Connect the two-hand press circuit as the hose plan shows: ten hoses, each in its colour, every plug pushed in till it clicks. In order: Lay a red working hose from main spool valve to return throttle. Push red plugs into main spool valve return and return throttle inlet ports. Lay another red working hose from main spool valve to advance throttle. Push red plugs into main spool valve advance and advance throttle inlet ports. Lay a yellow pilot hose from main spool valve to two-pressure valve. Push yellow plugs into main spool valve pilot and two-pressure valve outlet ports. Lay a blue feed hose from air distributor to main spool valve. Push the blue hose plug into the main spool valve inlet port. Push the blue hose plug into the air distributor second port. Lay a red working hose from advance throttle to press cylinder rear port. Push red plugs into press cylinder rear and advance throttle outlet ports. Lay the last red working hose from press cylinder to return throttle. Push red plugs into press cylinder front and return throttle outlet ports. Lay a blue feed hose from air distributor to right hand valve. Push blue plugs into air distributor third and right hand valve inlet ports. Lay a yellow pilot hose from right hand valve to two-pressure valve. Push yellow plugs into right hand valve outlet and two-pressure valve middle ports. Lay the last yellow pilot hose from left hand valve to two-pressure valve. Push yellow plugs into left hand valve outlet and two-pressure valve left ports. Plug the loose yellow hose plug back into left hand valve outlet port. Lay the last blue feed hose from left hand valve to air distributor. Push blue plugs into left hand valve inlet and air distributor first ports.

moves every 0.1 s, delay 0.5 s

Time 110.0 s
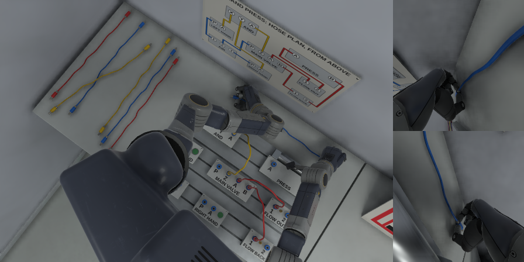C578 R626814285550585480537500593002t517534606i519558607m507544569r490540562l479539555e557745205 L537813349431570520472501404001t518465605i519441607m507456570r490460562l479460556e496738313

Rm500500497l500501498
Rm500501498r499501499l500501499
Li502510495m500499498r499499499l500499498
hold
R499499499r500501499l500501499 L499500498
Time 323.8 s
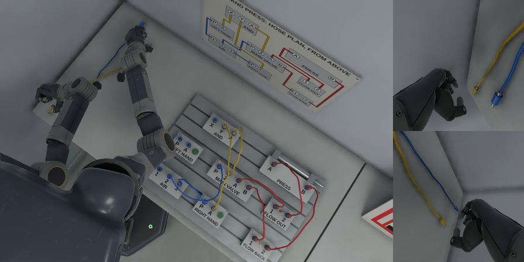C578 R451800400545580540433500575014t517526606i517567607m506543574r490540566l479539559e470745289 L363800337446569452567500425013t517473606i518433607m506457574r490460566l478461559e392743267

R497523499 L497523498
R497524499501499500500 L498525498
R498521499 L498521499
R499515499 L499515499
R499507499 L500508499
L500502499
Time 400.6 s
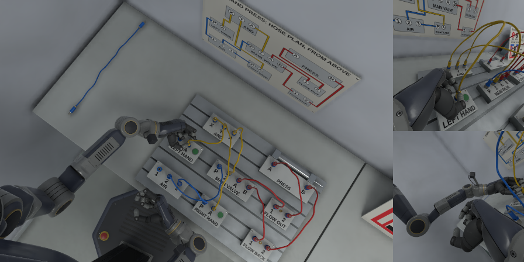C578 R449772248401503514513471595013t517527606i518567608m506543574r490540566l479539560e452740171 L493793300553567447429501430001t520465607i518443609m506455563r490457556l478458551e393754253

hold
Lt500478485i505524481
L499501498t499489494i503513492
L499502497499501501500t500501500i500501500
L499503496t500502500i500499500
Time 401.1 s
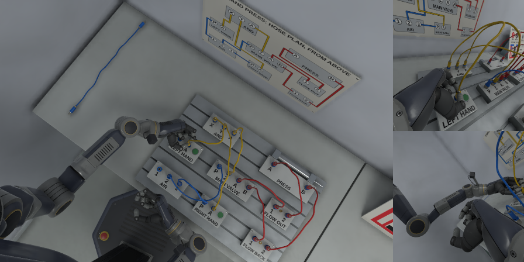C578 R449772248401503514513471595013t517527606i518567608m506543574r490540566l479539560e452740171 L493793299553567447429501430001t520465607i518442609m506455563r490457556l478458551e393754253

Lt501503501i500497500
L499502498t500504501i499496500
Lt499505500i499494499m500501503r500502502l501502502
Lt499502499m500501507r500501504l500501503
Lt499500499i500498499m500502507r500503505l501503504
Lt499499499m500500506r500501506l501501505
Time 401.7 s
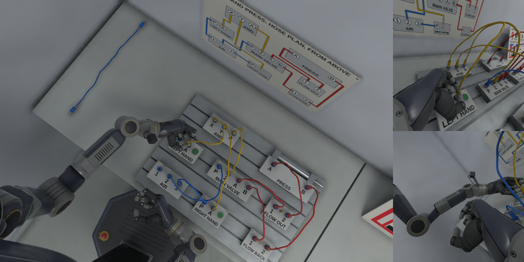C578 R449772248401503514513471595013t517527606i518567608m506543574r490540566l479539560e452740171 L493794299552567446428500430003t519467607i518441609m506455563r490457556l478458551e393754253

Lm500500505
L500498499t499500500m500499504r500500504l500500503
L500497499
L500497499r500500502l500500502
hold
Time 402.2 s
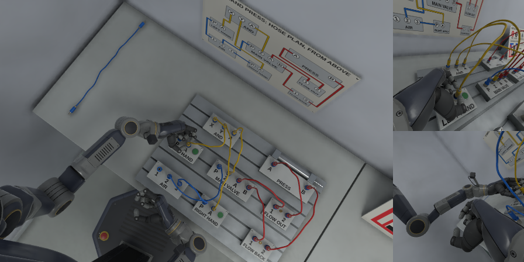C578 R449772248401503514513471595013t517527606i518567608m506543574r490540566l479539560e452740171 L493794299552567446428500430009t519470607i517435608m506457570r490460560l478460554e393754253

Lr500500501
hold
hold
L500488500t500495500i501505500
L500479500
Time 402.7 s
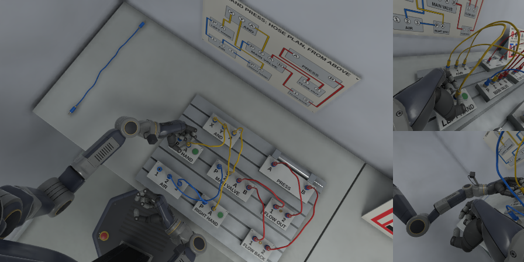C578 R449772248401503514513471595013t517527606i518567608m506543574r490540566l479539560e452740171 L493793299552567446428500430009t517470606i518435608m506456574r490460565l478461559e393754253

L500485500i500505500
L499495499i500505500
L500499499500500499500t500499500i500505500
Lt500499500i501505500
L500502499t500498500i501505500
L499504499t500497500i501505499
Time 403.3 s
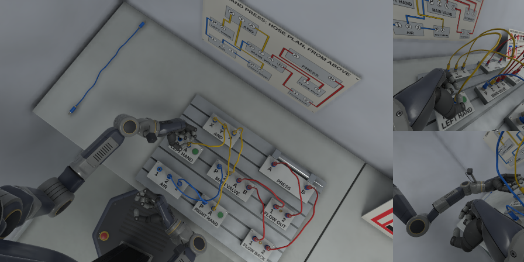C578 R449772248401503514513471595013t517527606i518567608m506543574r490540566l479539560e452740171 L493788299552567447428500430002t518466606i518440608m506456574r490460566l478461559e393754253

L500505499t500497500i500505499
L501507499t500497500i501505499
L501509499t500501500i500501500
L500511499t500497498i501504498m500500499r500500499
L500513498t499493497i501507496m500500497r500500497l501500498
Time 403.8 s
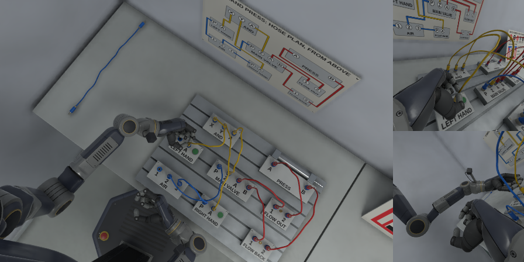C578 R449772248401503514513471595013t517527606i518567608m506543574r490540566l479539560e452740171 L493788299552566446428500430000t518464607i519447608m506456574r490460566l478461559e393754253

L500514497t499490496i501509495
L500514495m500500497r500500497l501500497
L500511495m500500497r500500497
L500510496m500500497l500500498
L500510498i500508496m500500497r500500497l500500498
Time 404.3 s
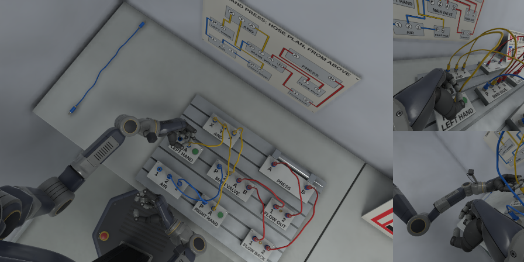C578 R449772248401503514513471595013t517527606i518567608m506543574r490540566l479539560e452740171 L494790300553566447428501430000t520463605i520449607m506456573r490460565l479461559e394754254

L500510500m500500497l500500498
L499509501m500500497r500499497l500499498
L498503500t499491497m500500497l500499498
L498496498m500500497l500499498
L499495497m500499498r499499498l500499498
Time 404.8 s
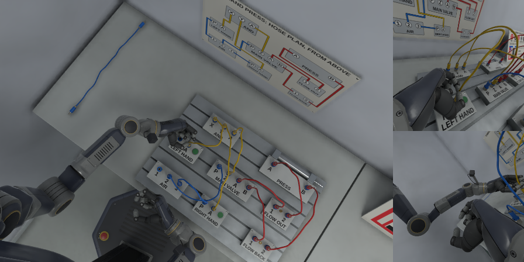C578 R449772248401503514513471595013t517527606i518567608m506543574r490540566l479539560e452740171 L494791300553566447428501430000t520462605i521449607m506456568r490460561l479460555e394754254

hold
Lt499494497i501507496m500499499l500499499
Lt499496498i501505497r500498499
hold
Lr500499500
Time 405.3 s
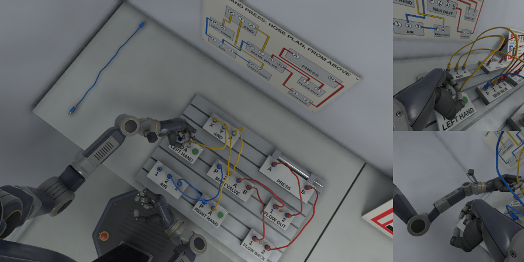C578 R449772248401503514513471595013t517527606i518567608m506543574r490540566l479539560e452740171 L493790300552567447428500430000t519462606i519449608m507456564r490459557l478459552e393754253

Lm500500501
Li501505497r500500501l500500501
Lt499499499i500500498m500501503r500501502l501501502
Lt499505499i499492499m500501503r500502506l501501503
Lt499509500i499487500m500501509r500502508l501503505
Lt499509501i499488500l501502506
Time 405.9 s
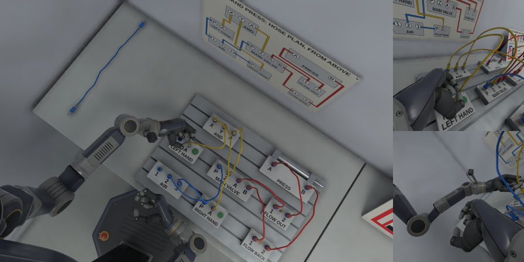C578 R449772248401503514513471595013t517527606i518567608m506543574r490540566l479539560e452740171 L493790299552566446428500430000t519462606i519449608m507455563r490457556l478458551e393754253

Lt499505501i499493500r500500504l500501504
Lt500502500m500500503r500500502l500500503
hold
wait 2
L499499500
L493498506
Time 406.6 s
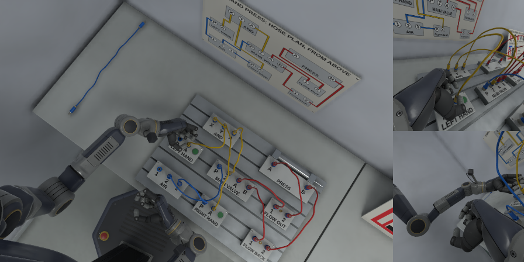C578 R449772248401503514513471595013t517527606i518567608m506543574r490540566l479539560e452740171 L493789299552566446428500430010t517471607i518435608m507456573r490460565l479461559e393754253

L488496513
L487494522500499500500
L491493529500498501500
L507494533501497501500
L524496535501496501500
L533497534501496501500
L534498531501497500500
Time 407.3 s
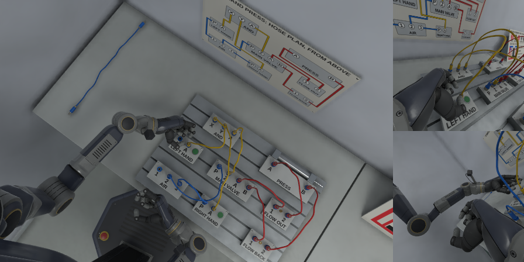C578 R449772248401503514513471595013t517527606i518567608m506543574r490540566l479539560e452740171 L490788303552566447428500430011t518471606i517435608m507457574r490460566l479461559e394754255

L534498520501496500500
L533499508501496501500
L528501496501497501500
L521501489501498500500
L515501487
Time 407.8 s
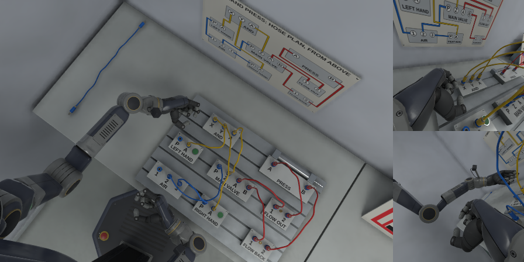C578 R449772248401503514513471595013t517527606i518567608m506543574r490540566l479539560e452740171 L500786323554568450433500426011t518471606i517434608m507457574r490460566l479461559e404747273

L511501490
L505501494
hold
hold
hold
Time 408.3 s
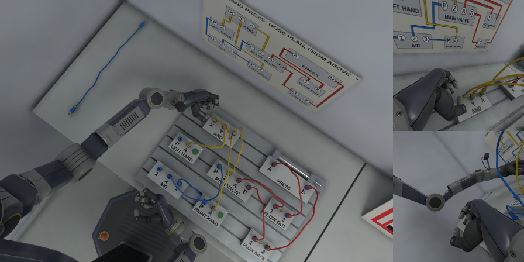C578 R449772248401503514513471595013t517527606i518567608m506543574r490540566l479539560e452740171 L515787324556568453436500423011t518471606i517434608m507457574r490460566l479461559e412744276

hold
L499499498t500495500i501505500
hold
hold
L499499499i500505500
Lt500499500i500505500
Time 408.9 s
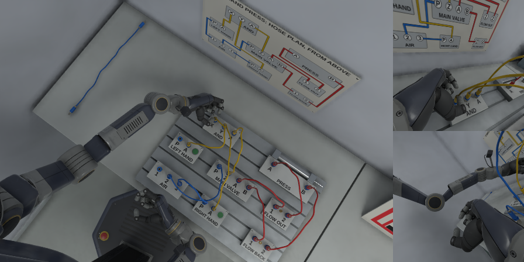C578 R449772248401503514513471595013t517527606i518567608m506543574r490540566l479539560e452740171 L517787322556568453436500423011t518471606i517434608m507457574r490460566l479461559e412744276

Lt500499500i500505500
L500502499t500497500i501505500
L500504499t500497500i501505500
L500505500t500497500i501505500
L500506500t500497500i501505499
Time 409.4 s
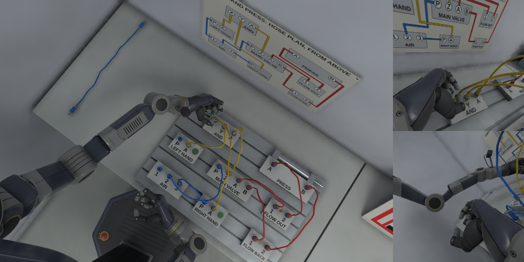C578 R449772248401503514513471595013t517527606i518567608m506543574r490540566l479539560e452740171 L517787322556568453436500423002t518466606i518442608m507457574r490460566l479461559e412744276

L500509499t500497500
L500511499t500500499i500502499
L500513499t500496497i500505497m500500498r500500498l500500499
L499515498t500492496i501508496m500500497r500500497l501500497
L498515495t500489495i501508496m500500497
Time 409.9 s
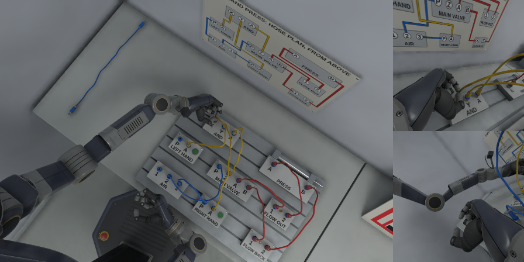C578 R449772248401503514513471595013t517527606i518567608m506543574r490540566l479539560e452740171 L517789322556568454436500423000t518463606i520448608m507457574r490460566l479461559e413744276

L498515493m500500497r500500497l501499497
L498514494m500500497r500500497l500500498
L497514497t500490496m500500497l500500498
L496513499m500500497r500500497l500500498
L496512500m500500497l500499498
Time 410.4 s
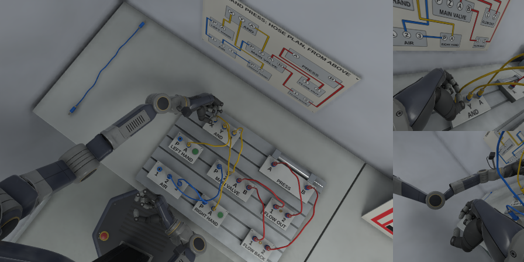C578 R449772248401503514513471595013t517527606i518567608m506543574r490540566l479539560e452740171 L518790323558568454437502423000t519465605i520450606m507456571r490460563l479461557e414743277

L496505497m500500497r500499497l500499498
L497498495m500500497l500499498
L499497495r500499498l500499498
L499499497i500508496m500499498
Lr499499499l500499499
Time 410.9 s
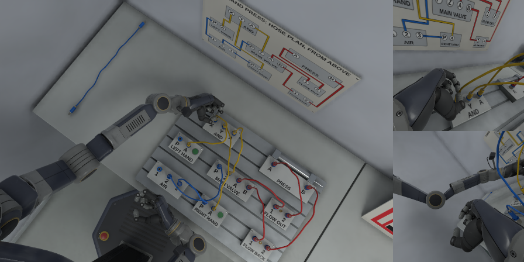C578 R449772248401503514513471595013t517527606i518567608m506543574r490540566l479539560e452740171 L518790324557568454436501423000t519464605i521450605m507456567r490460559l479460554e415742277

Lm500499499
Lr499499499
Lr500499499
hold
hold
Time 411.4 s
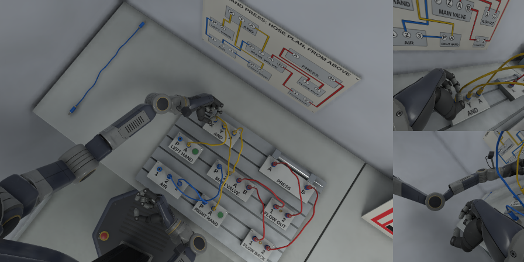C578 R449772248401503514513471595013t517527606i518567608m506543574r490540566l479539560e452740171 L517789323556568454436500423000t518464606i520450607m507456563r490459557l478459551e413744276

L499503498r500499500
L500506498
L500508498
L499510498
L499513498
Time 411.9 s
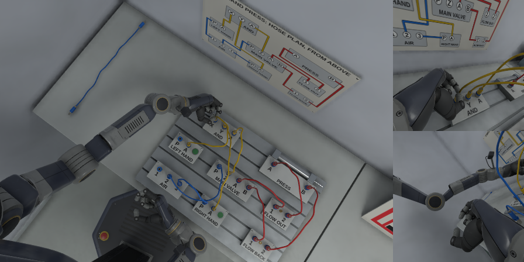C578 R449772248401503514513471595013t517527606i518567608m506543574r490540566l479539560e452740171 L517789323556568453436500423000t518464606i519450607m507455563r490457556l478458551e413744276

L499516497
L497517498
R500500501 L496517499
L495516497
L494516495
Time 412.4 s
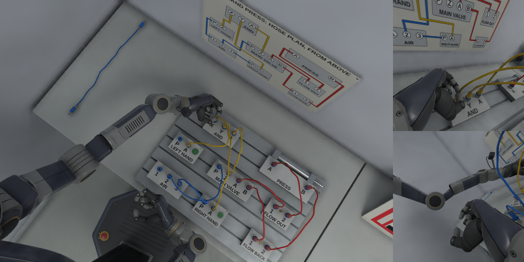C578 R449772248401503514513471595013t517527606i518567608m506543574r490540566l479539560e452740171 L518790323557568454436501423000t518464606i520450606m507455563r490457556l478458551e414743277

L495516492
L497516490
L499516490
L501516491
L501516493
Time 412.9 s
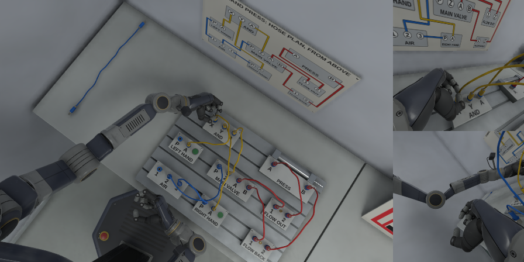C578 R449772248401503514513471595013t517527606i518567608m506543574r490540566l479539560e452740171 L518790324558568454437502423000t519465605i520450605m507455563r490457556l478458551e415742277

L501513498
L500513500
L498513501
L496513501
L494511500
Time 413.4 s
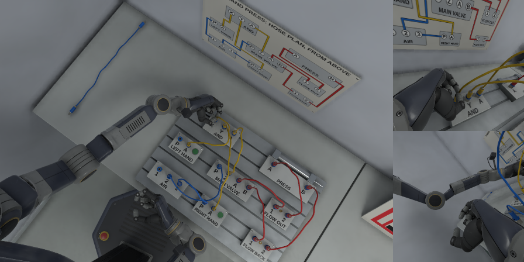C578 R449772248401503514513471595013t517527606i518567608m506543574r490540566l479539560e452740171 L518791323557568454436501423000t519465605i520450605m507455563r490457556l478458551e415743277

L495504498
L496497496
L498496497
L499497498
Lt501489495
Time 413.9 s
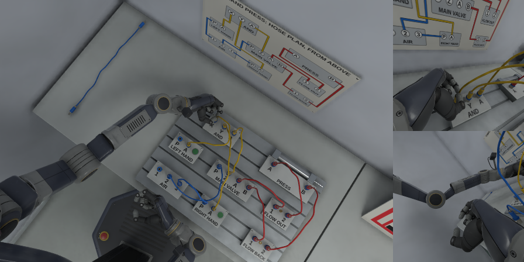C578 R449772247401503514513471595013t517527606i518567608m506543574r490540566l479539560e452740171 L518791323557568454436501423000t519465605i520451605m507455563r490457556l478458551e415742277

Lt500491496i501507496
Lt500494497i501505498
Li500504498
hold
Lt500494497
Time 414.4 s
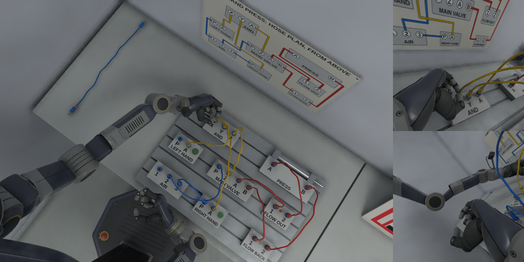C578 R449772248401503514513471595013t517527606i518567608m506543574r490540566l479539560e452740171 L517790323556568453436500423000t518464607i519450607m507455563r490457556l478458551e413744276

Lm500500501
hold
hold
Lr500500501l500500501
Lt500497498i500500499m500500502r500501502l501501502
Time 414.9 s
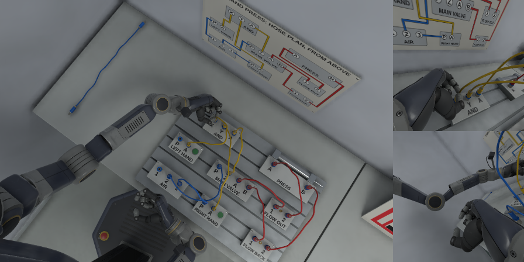C578 R449772248401503514513471595013t517527606i518567608m506543574r490540566l479539560e452740171 L517790322556568453436500423000t518464607i519450608m507455563r490457556l478458551e413744276

Lt500503499i499492500m500500504r500501503l501501503
Lt500507501i498486500m500501506r500504506l501503505
Lt500508500i498487501r500502507l501502506
Ll500501505
Lt500502499i500498500m499500505r500499503
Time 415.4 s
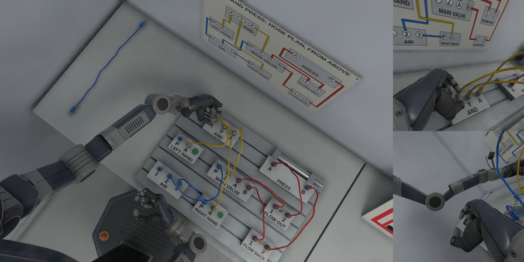C578 R449772248401503514513471595013t517527606i518567608m506543574r490540566l479539560e452740171 L517790322556568453436500423000t518464607i519449608m507455564r490457557l478458552e413744276

Lr500500502
hold
hold
L499500499
L499504499
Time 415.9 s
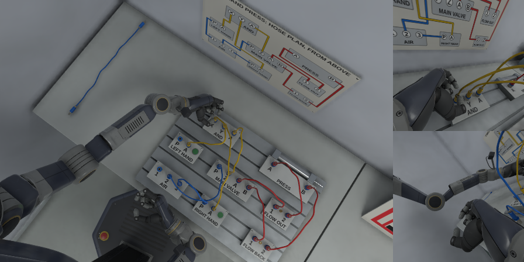C578 R449772248401503514513471595013t517527606i518567608m506543574r490540566l479539560e452740171 L517790322556568453436500423011t517472606i517435608m507456571r490460565l479461559e413744276

L499508499
L499508499
L499508499
L499505499
hold
hold
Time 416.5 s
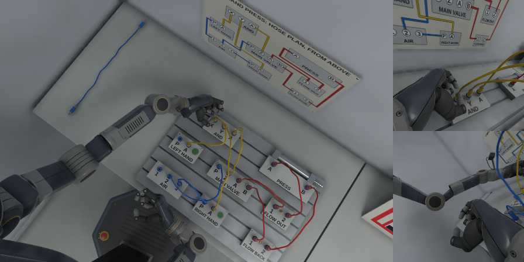C578 R449772248401503514513471595013t517527606i518567608m506543574r490540566l479539560e452740171 L517792322556568453436500423011t518472606i518435608m506456574r490460566l478461559e414743276

Lt500496500i500504500
Lt500495500i500505500
Li500505500
Li501505500
Lt500498500i501505500
Lt500503500i501505500
Lt500501500i500502499
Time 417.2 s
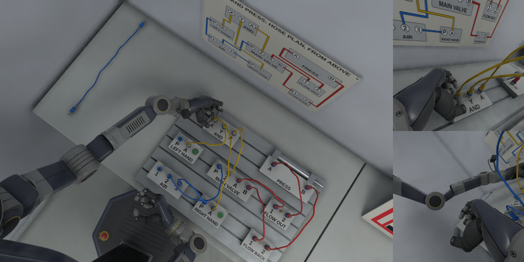C578 R449772248401503514513471595013t517527606i518567608m506543574r490540566l479539560e452740171 L517794322556568453436500423008t518470606i518437608m506456574r490460566l478461559e414743276

Lt500496498i500504497m500500498r500500498l500500499
Lt501492496i501507495m500500497r500500497l501500497
Lt501492496i502508495
Lt501491496i502510495m500500497r500500497
Lm500500497r500500497l501500498
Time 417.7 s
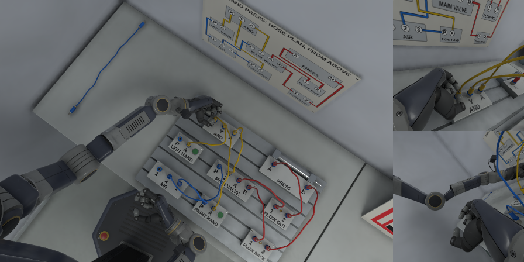C578 R449772248401503514513471595013t517527606i518567608m506543574r490540566l479539560e452740171 L517794322556568453436500423003t518468606i519442609m506456574r490460566l478461559e414743276

Lm500500497l500500498
Lm500500497r500500497l500500498
Lm500500497l500500498
Lm500500497r500499497l500499498
hold
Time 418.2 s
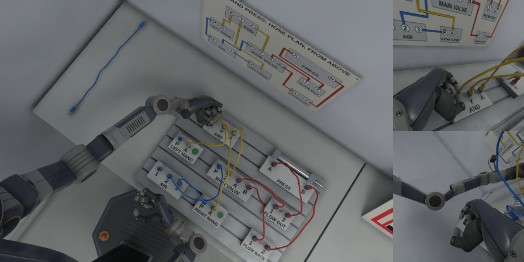C578 R449772248401503514513471595013t517527606i518567608m506543574r490540566l479539560e452740171 L517794322556568453436500423002t518466606i519443608m506456570r490460562l479461556e414743276

Lm500500497l500499498
Lm500499498r500499498
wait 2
L500499499r499498499l500499499
L500498499
hold
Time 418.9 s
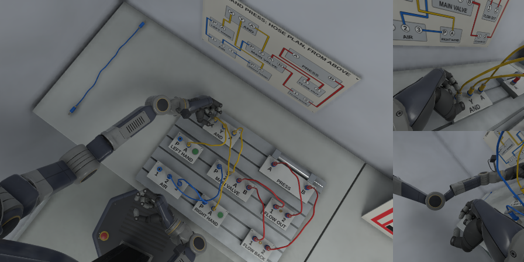C578 R449772248401503514513471595013t517527606i518567608m506543574r490540566l479539560e452740171 L517794322556568453436500423002t518466606i519443608m506455563r490459557l478459551e414743276

L500497499
hold
L500497499500500500500
hold
hold
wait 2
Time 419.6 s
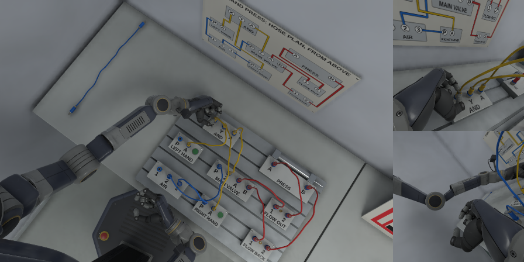C578 R449772248401503514513471595013t517527606i518567608m506543574r490540566l479539560e452740171 L517794322556568453436500423002t517466606i519443609m506455563r490457556l478458550e414743276

hold
L499498499
hold
L499498500
hold
hold
L499498500
hold
hold
L499498500
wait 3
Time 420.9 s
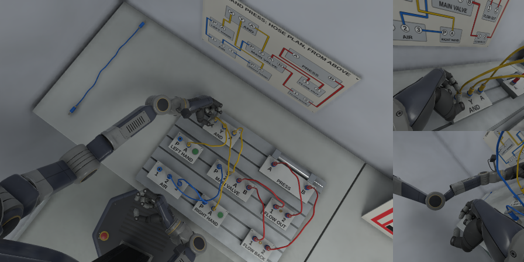C578 R449772248401503514513471595013t517527606i518567608m506543574r490540566l479539560e452740171 L517794322556568453436500423002t517466607i519443609m506455563r490457556l478458550e414743276

hold
L499499500
L499501500
L499502500
L499503499
L499503499
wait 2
L500500499500500500500
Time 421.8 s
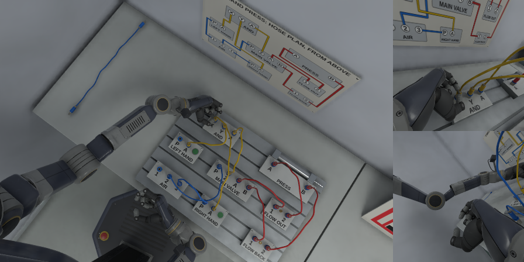C578 R449772248401503514513471595013t517527606i518567608m506543574r490540566l479539560e452740171 L517794323556568453436500423002t518466607i519443609m506455563r490457556l478458550e414743277

hold
hold
hold
hold
hold
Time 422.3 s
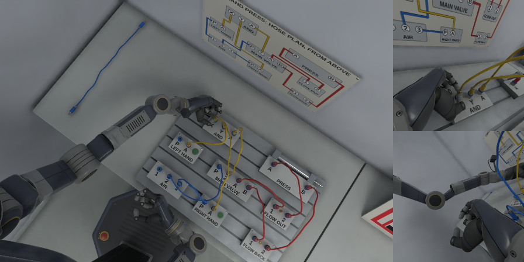C578 R449772248401503514513471595013t517527606i518567608m506543574r490540566l479539560e452740171 L517794323556568453436500423002t518466606i519443609m506455563r490457556l478458550e415743277

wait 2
Lt500494497i501507496
L500499499t500498499i500502499
Lt500501500i500499500
Lt500503500i500498500
Lt500504501i500496500
Lt500505501i499495500m500500501
Lt499507501i499492499m500501505r500501502l500501501
Lt499503499m500500506r500502506l501502505
L499500499t500500499m500500506r500502505l500502504
Lt500498499m500500506r500503505l501501506
Lm500501505r500502503
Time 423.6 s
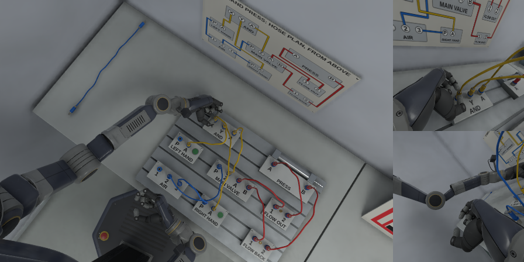C578 R449772248401503514513471595013t517527606i518567608m506543574r490540566l479539560e452740171 L517794323556568453436500423008t518471607i518439609m506455563r490457556l478458550e415743277

Lr500501503l501500504
hold
Lr500499502
R500498498 L498499500
R500490494 L493496502
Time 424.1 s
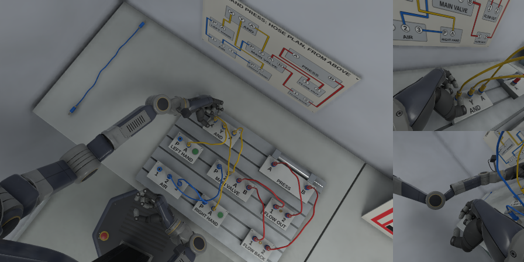C578 R449772248401503514513471595013t517527606i518567608m506543574r490540566l479539560e452740171 L517794323556568453436500423013t517473607i517433608m506456573r490461563l479461557e415743277

R501480490 L487493504r500500501
R501471487e492487486 L480488503
R503464486e496485479 L474484500
R508457488e497486482 L469481496
R513454494 L466479492
R517457504501500500500 L464479490
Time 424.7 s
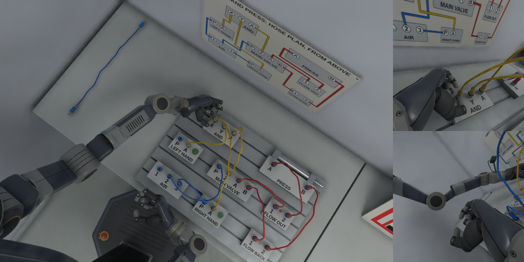C578 R449769247401503514513471595013t517527606i518567608m506543574r490540566l479539560e450738169 L515793324556568453436500423013t517473606i517433608m506457574r490460565l479461559e412744276

R519464511502500498500 L464479488
R518474514505501493500 L466477486500500500500
R514482513509503489500 L468474484503500500500
R512486512511503487500 L471472480508498500500
R512487512511503486500 L474469477512497500500
